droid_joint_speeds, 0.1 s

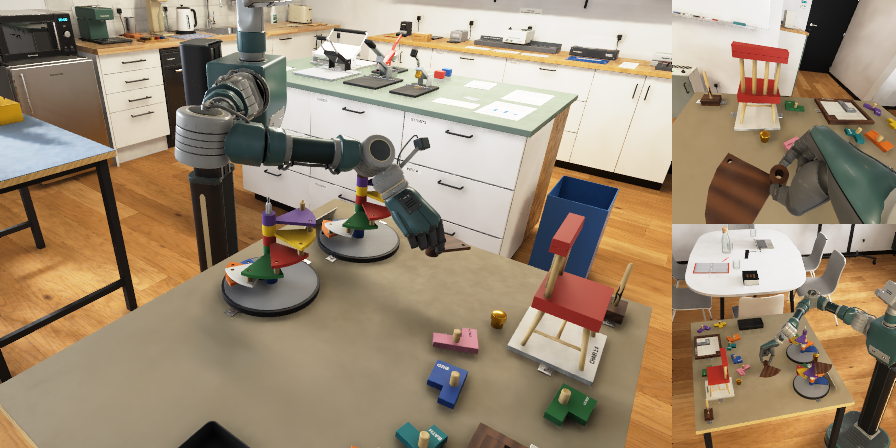R joints 112 78 -120 107 -128 56 -78, 577 -392 135, 33 27 -90, 63 -78 0, 12, tips 15 26 124, 15 61 125, 7 45 63, -10 43 56, -22 42 50. Torso joints 682. Base. Camera 534 -1244 623, -16 86 -48, 98 21 4

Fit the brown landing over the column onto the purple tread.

[0.27, 0.86, 0.38, 0.66, 0.27, 0.45, -0.73, 1.00, 0.000, 0.000, 0.000, 0.000, 0.000, 0.000, 0.000, 0.000, 0.000, 0.000, 0.000, 0.000, 0.000, 0.000, 0.000, 0.000, 0.000, 0.000, 0.00]
